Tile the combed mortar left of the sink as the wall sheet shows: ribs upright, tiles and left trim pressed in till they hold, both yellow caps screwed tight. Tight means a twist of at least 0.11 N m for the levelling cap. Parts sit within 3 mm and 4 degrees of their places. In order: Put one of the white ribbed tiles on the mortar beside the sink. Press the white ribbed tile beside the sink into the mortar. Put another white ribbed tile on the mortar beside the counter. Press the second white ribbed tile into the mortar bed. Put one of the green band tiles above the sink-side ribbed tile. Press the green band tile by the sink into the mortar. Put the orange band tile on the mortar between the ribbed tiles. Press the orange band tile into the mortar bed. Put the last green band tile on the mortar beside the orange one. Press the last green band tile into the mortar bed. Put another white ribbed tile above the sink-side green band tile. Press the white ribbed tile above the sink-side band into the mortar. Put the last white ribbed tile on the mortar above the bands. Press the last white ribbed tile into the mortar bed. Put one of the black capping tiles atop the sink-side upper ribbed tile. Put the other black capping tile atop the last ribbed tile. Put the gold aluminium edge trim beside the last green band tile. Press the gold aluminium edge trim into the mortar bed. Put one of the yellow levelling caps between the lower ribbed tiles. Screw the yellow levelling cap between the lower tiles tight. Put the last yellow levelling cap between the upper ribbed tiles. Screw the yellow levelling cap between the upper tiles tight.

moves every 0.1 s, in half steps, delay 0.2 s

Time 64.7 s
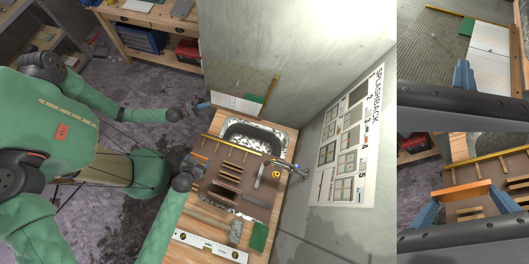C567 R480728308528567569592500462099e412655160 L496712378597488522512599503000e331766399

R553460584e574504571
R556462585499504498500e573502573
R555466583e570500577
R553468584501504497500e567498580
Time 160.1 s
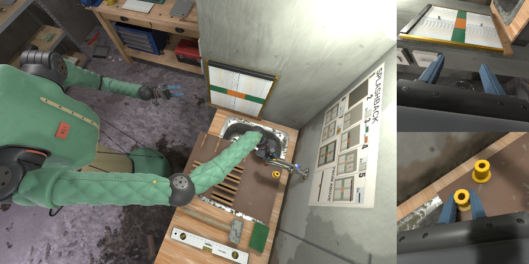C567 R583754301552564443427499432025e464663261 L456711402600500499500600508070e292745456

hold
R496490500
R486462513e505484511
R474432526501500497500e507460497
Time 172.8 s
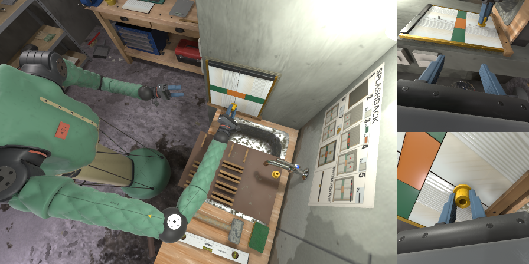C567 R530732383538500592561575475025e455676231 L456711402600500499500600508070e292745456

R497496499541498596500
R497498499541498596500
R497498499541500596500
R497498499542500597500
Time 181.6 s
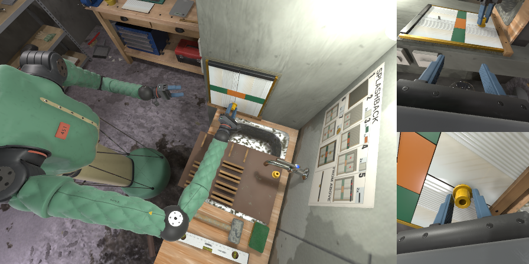C567 R530732383538500593570566472036e456673233 L456711401600500499500600508070e292745456

R497496497459500400500
R497496499459502398500
R497496499460502402500
R497498497458500401500
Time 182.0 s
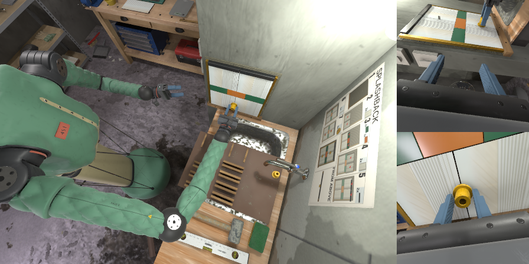C567 R530732383538500593592489463036e453681231 L456711401600500499500600508070e292745456

R497496497458500401500
R497496499459500398500
R497498499460500402500
R497496499458500401500
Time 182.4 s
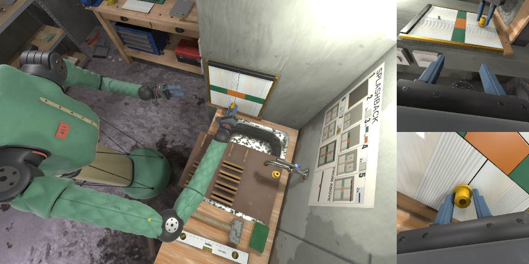C567 R530732383538500592555420477036e448690229 L456711402600500499500600508070e292745456

R497496497458500401500
R497496497459500400500
R497498497463500409500
R497496499476500443500
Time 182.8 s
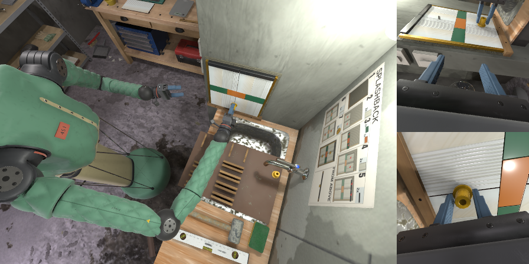C567 R530732383538500592483402507036e444698229 L456711402600500499500600508070e292745456

R497496499491500480500
hold
R499498498501500502483
hold
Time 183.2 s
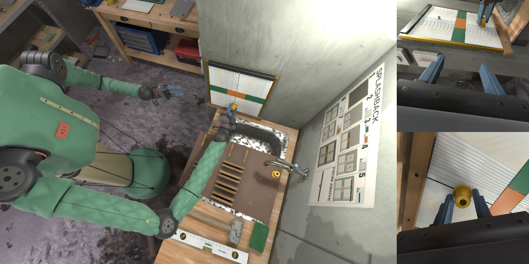C567 R530732383538500593442422524036e441702229 L456711401600500499500600508070e292745456

hold
hold
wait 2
R497496497517500540490
R497496497535500583500
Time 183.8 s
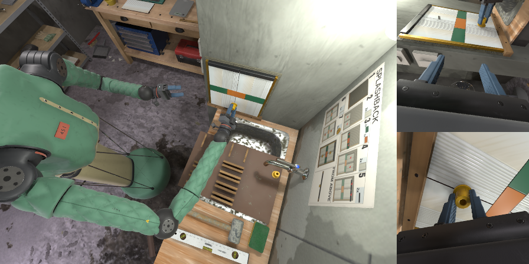C567 R530732383538500593443421523025e441702230 L456711401600500499500600508070e292745456

R497496499542500597500
R497496499542500599500
R497496499542500599500
R497498499542500599500
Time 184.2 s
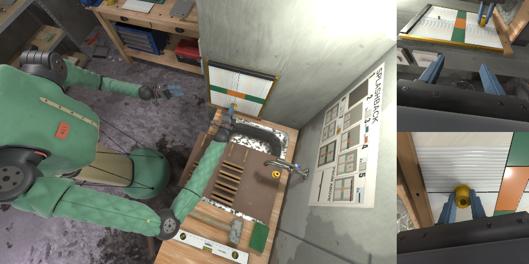C567 R530732383538500593489401504025e444697229 L456711402600500499500600508070e292745456

R497498499542500597500
R497498499540500598500
R497498499541500602500
R497498499542498597500
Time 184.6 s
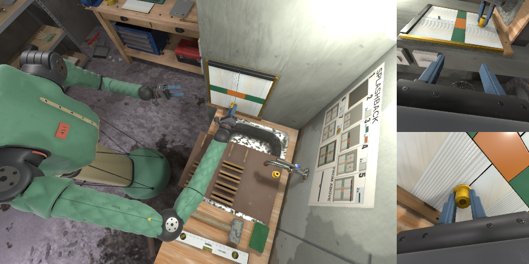C567 R530732384538499592559423475025e449688230 L456711402600500499500600508070e292745456

R497498499542498597500
R497498499541498600500
R497498499540498598500
R497498497542498599500
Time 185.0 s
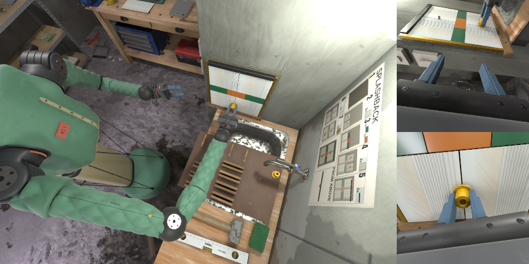C567 R530732384539499592592496461025e454679232 L456711402600500499500600508070e292745456

R497498497542498599500
R497498497542498599500
R497498499543498601500
R497496499542498599500
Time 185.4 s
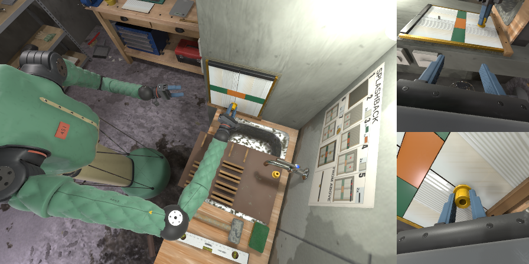C567 R530732384539499592566570473025e457672234 L456711402600500499500600508070e292745456

R497496499542498597500
R497496497542498597500
R497496497542498599500
R497496497542498599500e513480525
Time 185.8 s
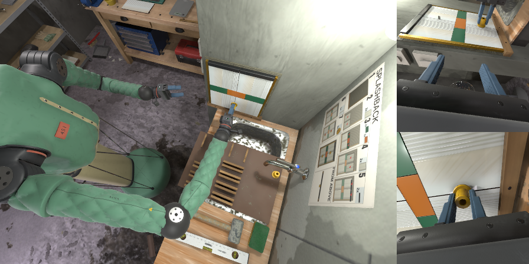C567 R530732384539500592498600501025e459668235 L456711401600500499500600508070e292745456

R497496497542498599500
R497496499539498590515
R497496497524498557511
R497498497509500520500
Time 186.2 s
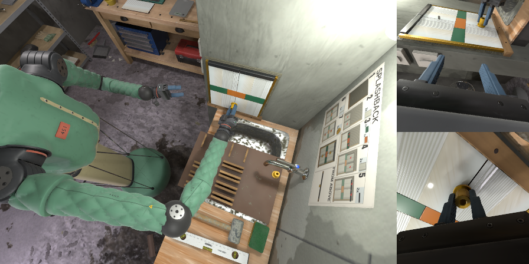C567 R530732384539500592431566529025e460664237 L456711402600500499500600508070e292746456

hold
hold
hold
R497496499499498492500
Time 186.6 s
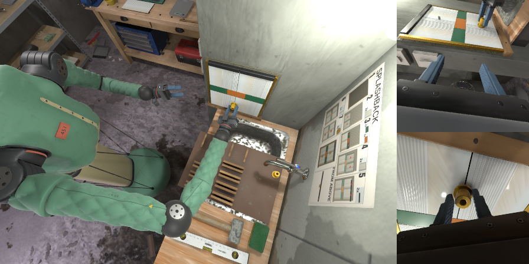C567 R530732384539500592416542535036e460664237 L456711401600500499500600508070e292746456

R497496499484498457500e502502514
R497496499465500419500
R497496497459502404500e499512507
R497496497460500402500
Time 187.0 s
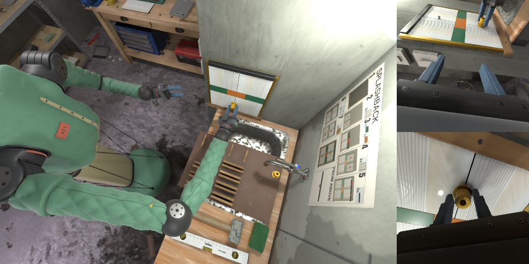C567 R530732384538500593423555532036e460664238 L456711402600500499500600508070e292745456

R499494498459500400500
R498496496458500401500
R497498497458500401500
R497496497459500398500e495520504
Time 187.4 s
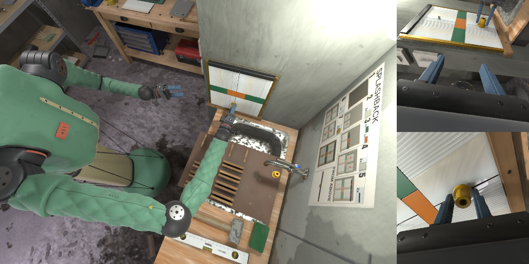C567 R530732384538500593484598507036e459666237 L456711401600500499500600508070e292745456

R497498497459500400500
R497496499460502402500
R496498500459502398500
R497496497458500403500
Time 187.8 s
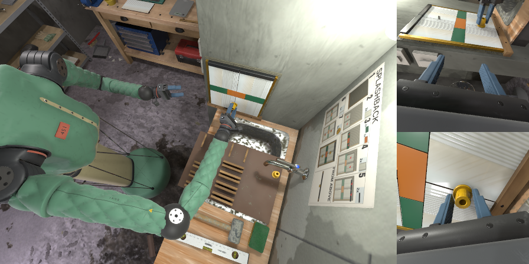C567 R530732384538500593555580477036e458670234 L456711401600500499500600508070e292745456

R497496497458500401500e493520505
R498496496459500400500
R497498499459500400500
R497498499458500401500
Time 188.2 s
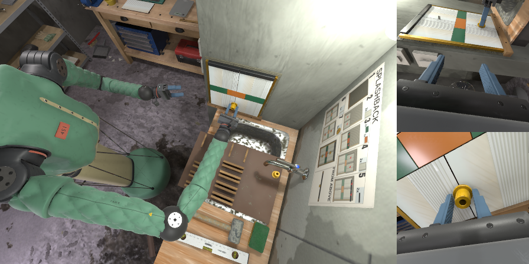C567 R530732384538500592592509462036e455677232 L456711401600500499500600508070e292745456

R497496497458500401500
R497496497460500402500
R496496500459500400500
R497496499459500400500
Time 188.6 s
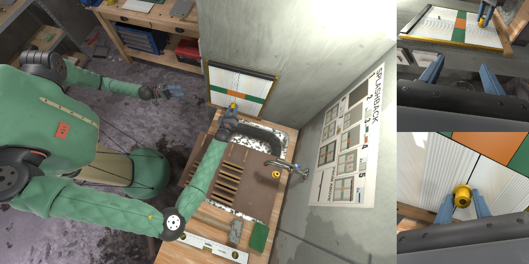C567 R530732384538500592569434472036e451684230 L456711402600500499500600508070e292745456

R497496497458500403500
R497496497458500403500
R497498499460500402500
R497498499463500407500
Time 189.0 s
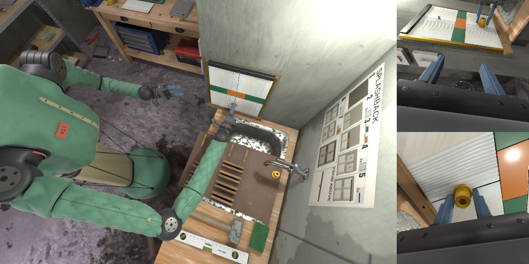C567 R530732384538500593502400499036e447693230 L456711402600500499500600508070e292745456

R497496499475500441500
R498496496
R498496496501500497500
R497496497502502499483
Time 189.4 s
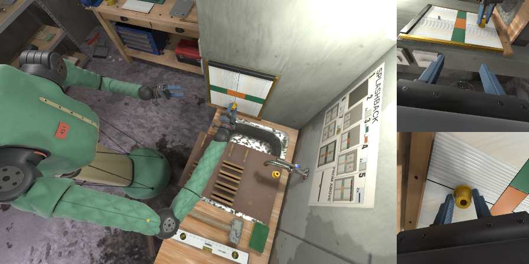C567 R530732384538500593444421523036e443700230 L456711402600500499500600508070e292745456

R497496499
hold
hold
hold
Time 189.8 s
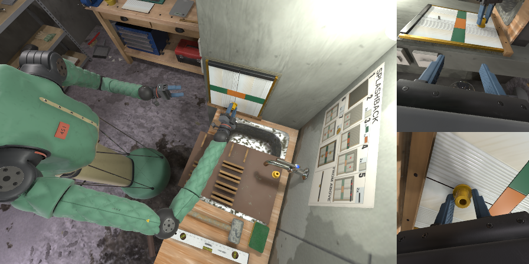C567 R530732384539500592442422524025e442701230 L456711401600500499500600508070e292745456

R497498499500500500492
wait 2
R497498499518498542500
R497498499536498585500
R497498499542500599500
R497498499542500599500
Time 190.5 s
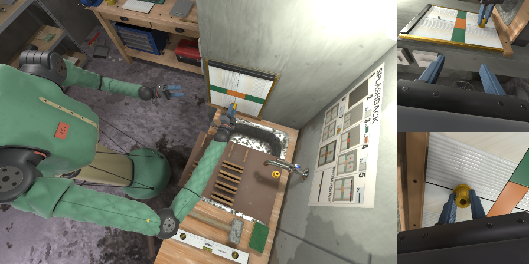C567 R530732384538500592461409516025e443700230 L456711401600500499500600508070e292745456

R497496499542498599500
R497496499543498601500
R497496499542498599500
R497496499542498599500
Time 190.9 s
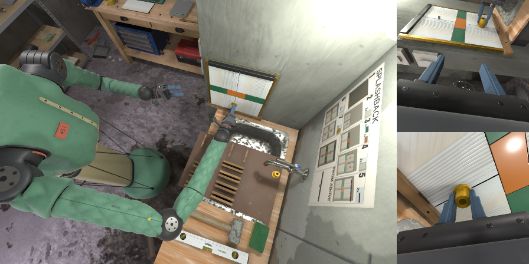C567 R530732384538499592535408485025e448690230 L456711402600500499500600508070e292745456

R497496499540500598500
R497496499541498600500
R497496499542498599500
R497496499542500597500
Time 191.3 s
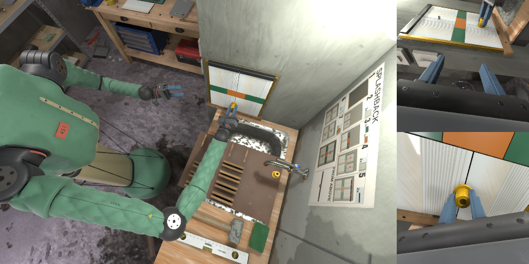C567 R530732384538500592587466464025e453681231 L456711402600500499500600508070e292745456

R497496499542500599500
R497496499543498601500
R497496499542498597500
R497496499542500597500
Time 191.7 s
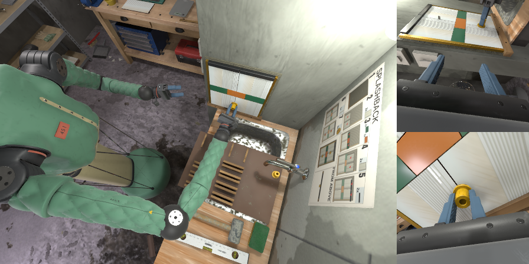C567 R530732384538500592582545466025e456674234 L456711402600500499500600508070e292745456

R497496499543500601500
R497496499543498601500
R497496499542500599500
R497496499542500597500e513478525
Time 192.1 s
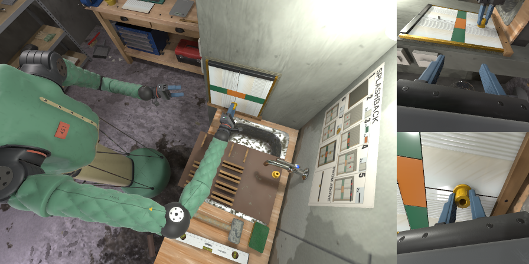C567 R530732384538500592525596490025e458669236 L456711401600500499500600508070e292745456

R499498498542498599500
R497498499542498599500
R497498499542500599500
R497498499539500596500
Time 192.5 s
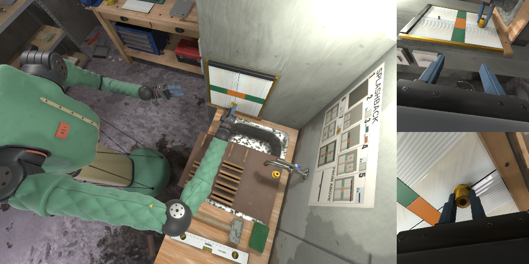C567 R530732384538499592453586520025e460664238 L456711402600500499500600508070e292745456

R497496499526500561490
R497494499511500521490
R497496499502500506490
hold
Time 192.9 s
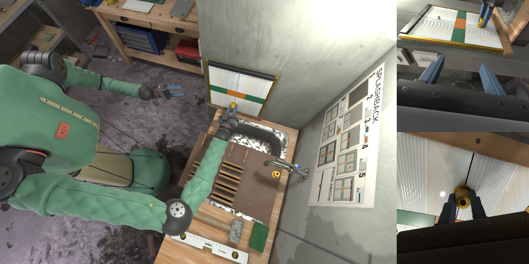C567 R530732384539500592417544535025e461663238 L456711401600500499500600508070e292745456

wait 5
R498496501
hold
hold
R498496501506498515500
R498496501511498526500
R498496501508500518500
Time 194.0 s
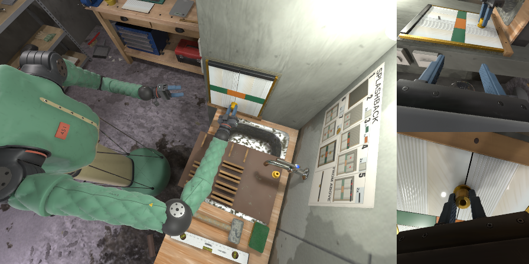C567 R530732384539500592417543535025e461663239 L456711401600500499500600508070e292745456

hold
hold
R498496501502500504520
hold
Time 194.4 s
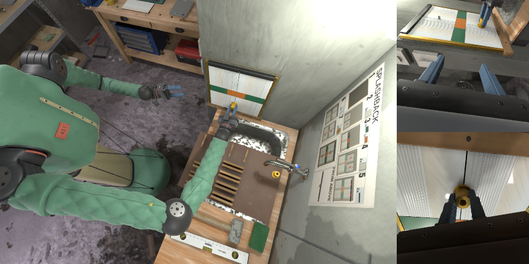C567 R530732384538500592412531536024e461663239 L456711401600500499500600508070e292745456

R497496499
hold
R494496492500500500506
R486496471e501490491
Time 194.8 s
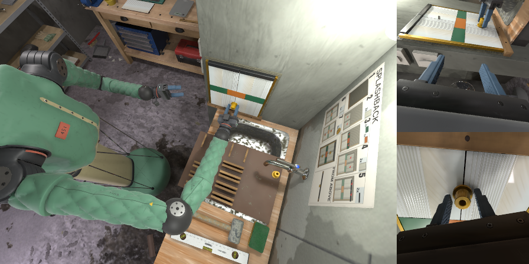C567 R530732385538500592412530536044e461663239 L456711402600500499500600508070e292745456

R478496449e496488471
R478496444e490498461
R479496455e492500471
R486498473
